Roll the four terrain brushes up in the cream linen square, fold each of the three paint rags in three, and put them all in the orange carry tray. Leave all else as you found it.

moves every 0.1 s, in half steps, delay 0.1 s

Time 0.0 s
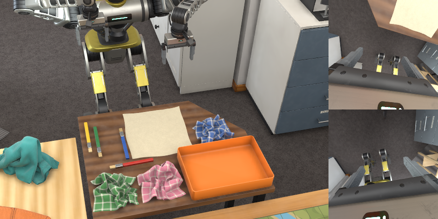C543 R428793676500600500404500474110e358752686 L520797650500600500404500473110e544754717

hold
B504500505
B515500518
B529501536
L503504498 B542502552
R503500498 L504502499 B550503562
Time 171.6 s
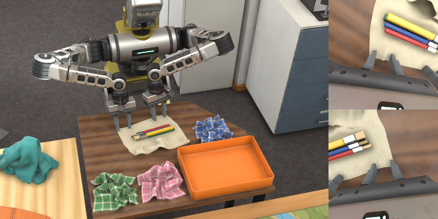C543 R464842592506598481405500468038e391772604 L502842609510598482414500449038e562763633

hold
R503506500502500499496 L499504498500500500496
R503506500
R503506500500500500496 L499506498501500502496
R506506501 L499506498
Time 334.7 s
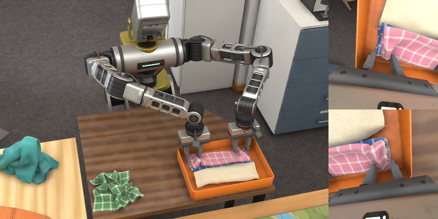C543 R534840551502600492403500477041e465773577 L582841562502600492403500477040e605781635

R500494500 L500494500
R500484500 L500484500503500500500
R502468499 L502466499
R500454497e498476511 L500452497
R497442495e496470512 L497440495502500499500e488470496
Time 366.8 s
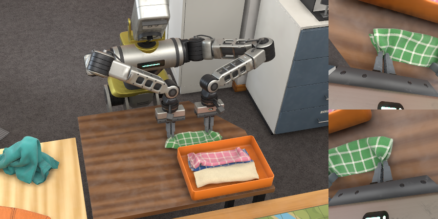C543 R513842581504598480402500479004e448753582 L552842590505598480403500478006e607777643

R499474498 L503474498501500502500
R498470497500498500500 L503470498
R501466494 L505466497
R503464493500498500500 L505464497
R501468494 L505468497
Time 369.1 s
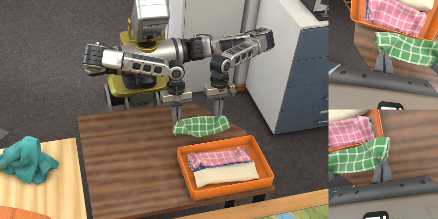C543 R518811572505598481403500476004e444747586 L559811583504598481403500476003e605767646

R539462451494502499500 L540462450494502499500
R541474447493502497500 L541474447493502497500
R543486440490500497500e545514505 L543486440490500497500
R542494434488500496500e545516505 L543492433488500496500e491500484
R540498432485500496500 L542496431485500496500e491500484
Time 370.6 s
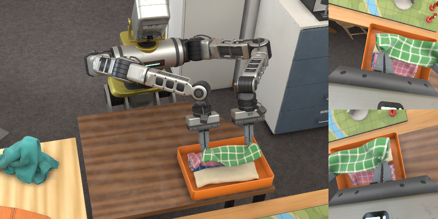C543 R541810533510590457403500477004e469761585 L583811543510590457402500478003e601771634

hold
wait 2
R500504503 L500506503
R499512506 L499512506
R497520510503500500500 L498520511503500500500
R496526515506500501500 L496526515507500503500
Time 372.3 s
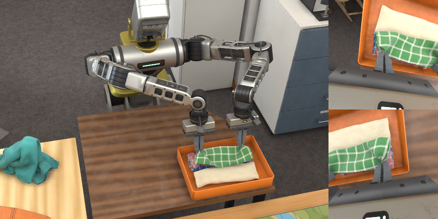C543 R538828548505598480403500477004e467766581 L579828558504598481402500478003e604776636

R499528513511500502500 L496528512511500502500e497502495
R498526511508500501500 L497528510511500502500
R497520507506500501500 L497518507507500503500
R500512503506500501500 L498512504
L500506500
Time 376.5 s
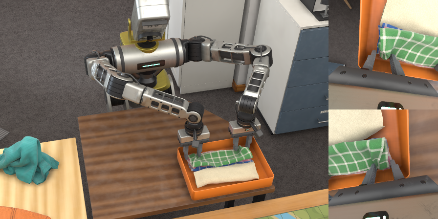C543 R533839551502600494403500477040e464773577 L582838563501600494403500478040e604780634

R499462498503502500500 L502464499503500500500
R498456497 L500458500
R499452496503500500500 L499454498503500500500
R497446492504500502500 L498448494504500499500
R494442487506500501500 L496444491506500501500
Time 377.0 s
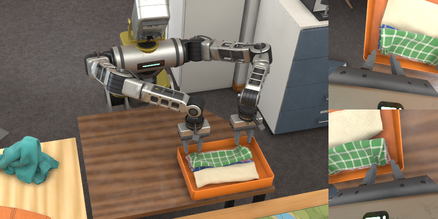C543 R533829551501600496402500478040e465770578 L582828562501600496403500478040e603776634

R490438482506500501500 L492438486506500501500
R489436481506500501500 L490436485506500501500
R491448484 L491448487e473472480
R494464487503500500500 L495466489503500500500
R497482495 L498482494
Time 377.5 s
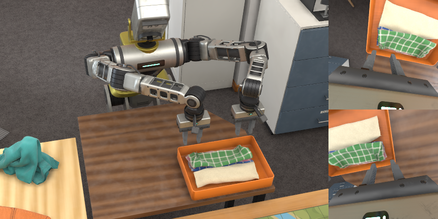C543 R530813546500600500402500478040e468767581 L580813559500600500403500478040e596770628

R499496498
hold
hold
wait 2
R500500500 L499502498
hold
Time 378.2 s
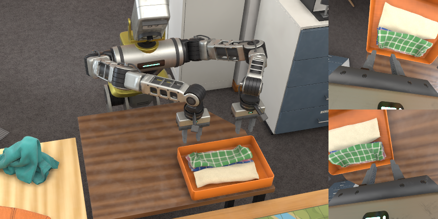C543 R530811546500600501403500478040e469767582 L580810558500600501403500477040e595769627

L502502499
hold
L500500500
R500500500500500500494 L500500500500500500494
R503504500 L500504500
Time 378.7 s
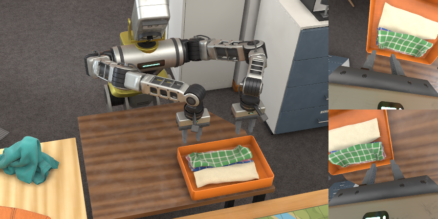C543 R530811546500600501402500478040e469767582 L580811558500600501403500477039e595769627

R506508501 L502508499
R507510503 L502510496
R507510503 L500510497
R507510503 L502508499
R506508501500500500487 L503508498500500500487
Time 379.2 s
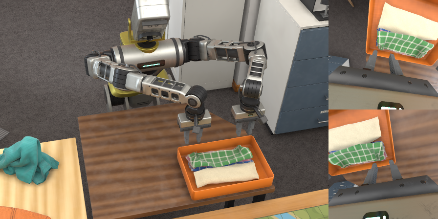C543 R531813546500600501403500478034e470768582 L580813558500600501403500478034e595770627

R506508501 L503510498
R507510503 L500510497
R507510503 L500510497
R507510503 L500510497
R506510501 L502510499
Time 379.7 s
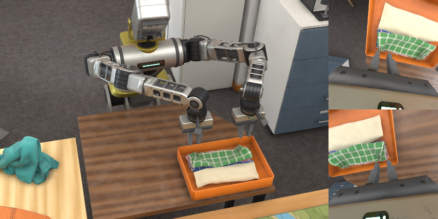C543 R533815547500600501403500478021e471769582 L581815557500600501403500478021e595771626

R507510503 L502510499
R507510503 L503510498
R506510501 L503510498
R504510502 L500508497
R505508504 L500508497
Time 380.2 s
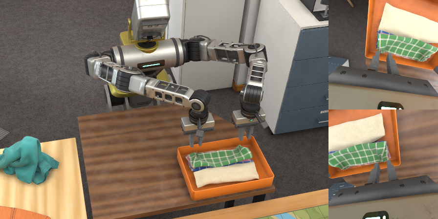C543 R535818547500600501402500478021e472771582 L582818556500600501403500478021e596772626

R507508503 L500510497
R507510503500500500492 L502510499500500500492
R506512501 L502510499
R506510501 L502510499
R504510502 L502510499
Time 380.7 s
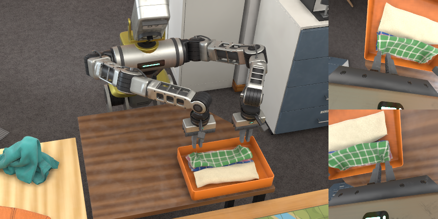C543 R536821548500600501403500478013e473772582 L582821556500600501403500478013e596773626

R504510502 L502510499
R504510502 L502510499
R506510501 L503512498
R506510501 L503512498
R504510502 L500510497
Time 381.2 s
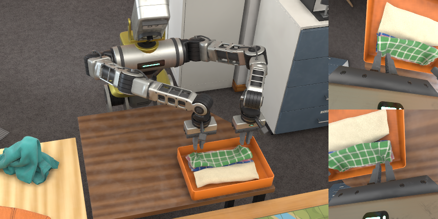C543 R537823548500600501402500478013e474773582 L582824556500600501403500478013e596774626

R504510502 L500510497
R503512500 L502510499
R503512500 L500512500
R501510502 L500512500
R501510502 L500512500
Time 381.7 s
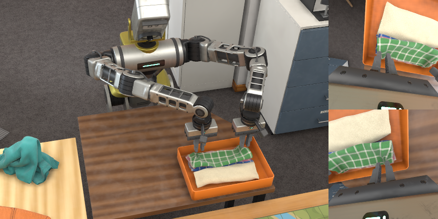C543 R538826549500600501402500478013e475775582 L582827555500600501403500478013e596776625

R500512500 L501510502
R500512500 L500510500
R500512500 L502512499
R502512499 L500512500
R500512500 L501512502
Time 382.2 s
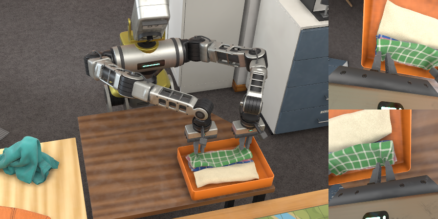C543 R538829549500600501402500478013e475776582 L583830555500600501403500478013e597777625

R501510502 L500512500
R500510500 L500512500
R500512500 L500510500
R500512500 L500510500
R501512502 L500512500500500500497
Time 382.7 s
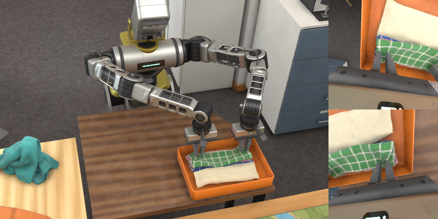C543 R539833549500600501403500478013e474777581 L583833555500600501403500478013e597778625

R500512500 L500512500
R500510500 L500512500
R500510500 L500512500500500500503
R500512500 L500512500
R500512500 L500510500
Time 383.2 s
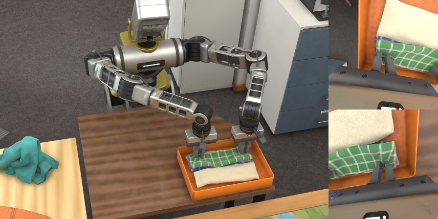C543 R539836549500600501402500478013e474779580 L583836555500600501403500477013e598780625

R500508500e501496502 L500508500
R500506500 L500506500
hold
hold
hold
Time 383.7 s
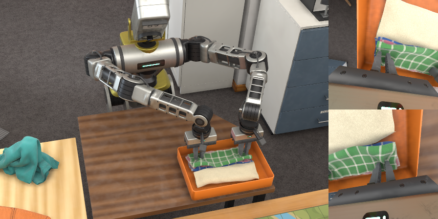C543 R539837549500600501403500478013e474779580 L583837555500600501403500478013e598781625

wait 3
R500504500 L500502500
R500508500 L500504500
R500508500
R500502500500500500504
R499500498 L502502499
R496500498500500500504 L502502499500500500504
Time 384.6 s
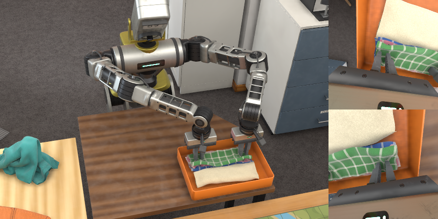C543 R539839549500600501403500478017e474779580 L583838555500600501403500478013e598781625

R494502499 L503502498
R494502499500500500505 L503502498
R494502499 L503502498
R496502498500500500505 L503502498500500500504
R496504498 L503502498
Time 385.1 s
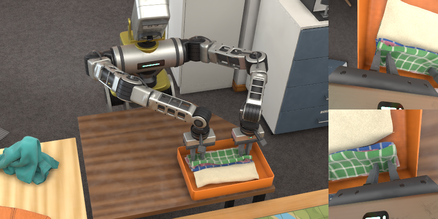C543 R538839549500600501403500478026e473779579 L583838555500600501403500478017e598781625

R494504499 L503504498
R493502497500500500504 L503504498
R493500497 L503504498
hold
hold
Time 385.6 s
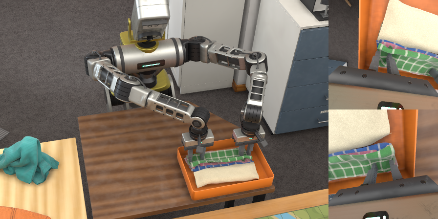C543 R536839548500600501403500478035e471778579 L584839554500600501403500478021e598781625

R500502500
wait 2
R500494500 L500494500
R500484500498500501500 L500484500
R500470500 L500468500497498500500
R500456500 L500456500497498500503
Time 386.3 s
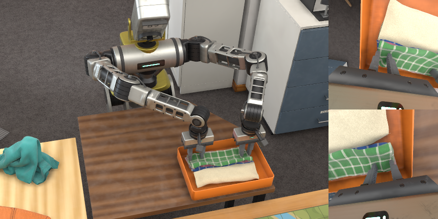C543 R536837548500600500403500478035e471777579 L584837554500600501403500477021e598781625

R500446500 L500448500
R497442500498498501508 L497442500500500500510
R493436497 L495436503
R487432495500500500512 L493432507500500500518
R481426491 L491428509
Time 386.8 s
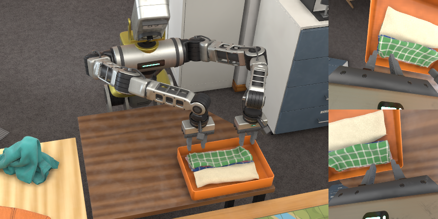C543 R535821548499600499403499477054e472772581 L584821555500600500403500477048e596775625

R478426489500500500505 L489424508500500500509
R483438493 L490438507
R487458495 L495458506
R493480497 L498480504
hold
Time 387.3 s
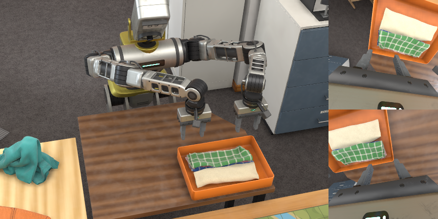C543 R530806546499600500403499477060e471766584 L582805557500600500403500477060e594769626

hold
hold
hold
R492492510500500500508 L495492511500500500508
R482482523500500500525 L490482527500500500524
R467470543 L483470549e519482538
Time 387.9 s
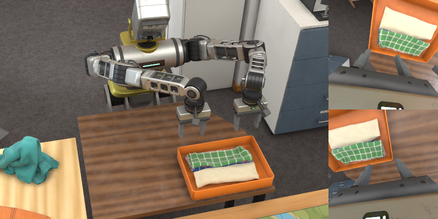C543 R529804547499600500403499477082e470764584 L581804558500600500403500477083e594768626

R457466557500500500510e426448499 L477466565500500500511e525480549
R449470563500498500500 L474470574e527488552
R447478564500498500509 L474480574501498502508e527494549
R444486564 L473488573
R443488565503498500505 L471490574501498502506
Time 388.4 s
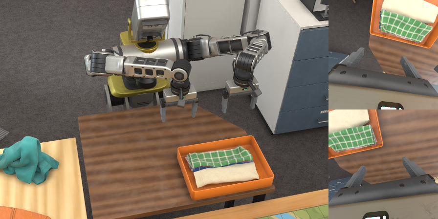C543 R517797563500600499403499476104e450752583 L574797576500600499403500476103e600764639

R441492566503496500500 L471490574500496500500
R443494562500496500500 L472494568
R454496549500496500500e450486513 L478496555503498500500
R470498533e469490512 L486498536503498500500
R484500516 L493500517
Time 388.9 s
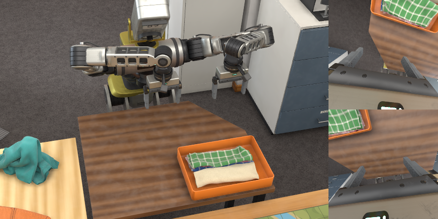C543 R503795578500600499404500473109e432747585 L567795594500600500404500474109e605765649

hold
L500500500
hold
hold
hold
